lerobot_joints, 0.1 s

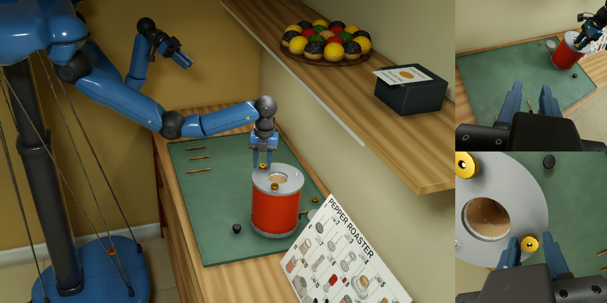R joints 20 51 61 0 -112 95, 657 -424 238, 0 0 -100, -91 42 0, 35. L joints -7 22 143 32 -111 0, 502 53 434, 61 -58 -54, -62 -78 13, 28. Torso joints 776. Base. Camera 157 -1654 1156, 24 80 -55, 96 -28 1
{"right_j1.pos": 19.9, "right_j2.pos": 50.7, "right_j3.pos": 61.0, "right_j4.pos": 0.1, "right_j5.pos": -111.5, "right_j6.pos": 95.1, "right_grip.pos": 37, "left_j1.pos": -6.8, "left_j2.pos": 22.2, "left_j3.pos": 143.0, "left_j4.pos": 32.5, "left_j5.pos": -110.9, "left_j6.pos": -0.2, "left_grip.pos": 30, "t1.pos": 775.6, "forward.pos": 0.0, "left.pos": 0.0, "turn_left.pos": 0.0}

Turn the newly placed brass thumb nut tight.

{"right_j1.pos": 19.9, "right_j2.pos": 50.7, "right_j3.pos": 60.8, "right_j4.pos": 0.1, "right_j5.pos": -111.4, "right_j6.pos": 67.9, "right_grip.pos": 37, "left_j1.pos": -6.8, "left_j2.pos": 22.3, "left_j3.pos": 143.0, "left_j4.pos": 32.5, "left_j5.pos": -110.9, "left_j6.pos": -0.2, "left_grip.pos": 30, "t1.pos": 775.6, "forward.pos": 0.0, "left.pos": 0.0, "turn_left.pos": 0.0}
